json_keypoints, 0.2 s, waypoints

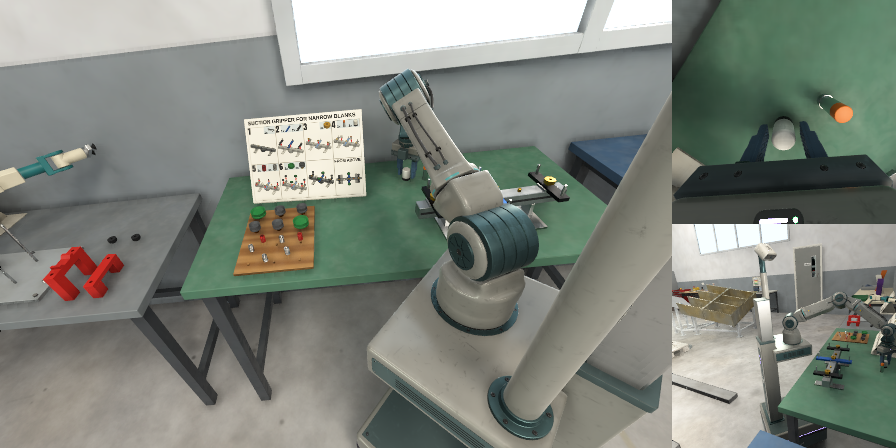R 502 -470 826, 0 0 -100, -100 -4 0, 44. Base. Camera -33 451 1451, 56 -54 -63, -74 -66 -9
{"arm": {"points": [502.5, -470.2, 946.0, 534.3, -468.8, 826.0, 470.5, -471.6, 826.1]}, "base": [0.0, 0.0, 0.000]}

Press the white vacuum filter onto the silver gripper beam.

{"arm": {"points": [502.6, -470.2, 945.9, 514.4, -469.7, 825.9, 490.5, -470.8, 825.9]}, "base": [0.0, -0.1, 0.000]}
